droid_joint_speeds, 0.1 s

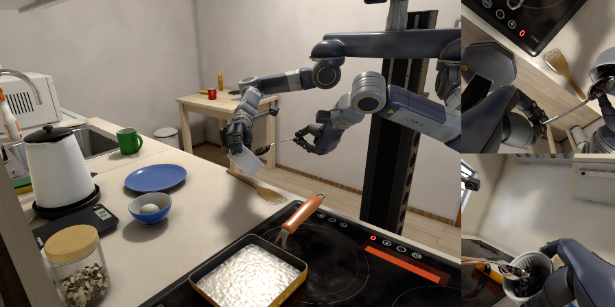R joints 58 78 -96 92 40 0 55, 630 -129 137, 50 57 -65, 69 20 70, 79, tips 14 -1 126, 23 94 126, 6 92 125, -10 43 56, -22 42 51. L joints 23 73 -61 81 102 -87 135, 478 -57 162, -19 -97 -16, 3 -17 98, 0, tips 16 -39 123, 24 -50 125, 7 -50 125, -10 -43 55, -22 -42 51. Torso joints 508. Camera 1151 387 447, -63 -68 -38, -72 69 -6

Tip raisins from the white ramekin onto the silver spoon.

[0.00, 0.00, 0.00, 0.00, 0.00, 0.00, 0.00, 0.33, 0.000, 0.000, 0.000, 0.000, 0.000, 0.000, 0.000, 0.000, 0.000, 0.000, 0.000, 0.000, 0.000, 0.000, 0.000, 0.00, 0.00, 0.00, 0.00, 0.00, 0.00, 0.00, 1.00, 0.000, 0.000, 0.000, 0.000, 0.000, 0.000, 0.000, 0.000, 0.000, 0.000, 0.000, 0.000, 0.000, 0.000, 0.000, 0.000]
